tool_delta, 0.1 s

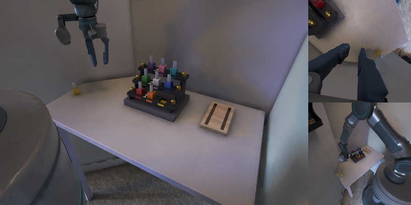R -241 305 704, 0 100 0, -99 0 -14, 28. Camera 475, -1 59 81, 100 1 0

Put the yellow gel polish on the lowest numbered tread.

R487553513500500488500
